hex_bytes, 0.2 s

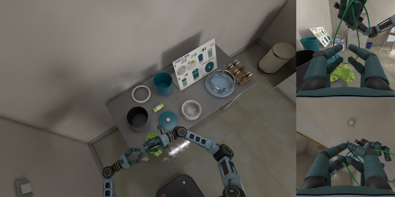R -90 932 98, -89 -17 -43, -34 87 35, 0, tips 18 -3 129, 19 10 130, -19 8 128, -19 -8 128. L -149 1052 83, 86 0 51, 51 0 -86, 11, tips 19 14 131, 19 -14 131, -19 -14 131, -19 14 131. Base. Camera 1313, -8 91 40, 100 9 0

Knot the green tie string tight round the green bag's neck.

800800800800800800FFF8008008008008008008008008008008008008047E78E3800800800E5A800800800800800800800800800800800800800800800
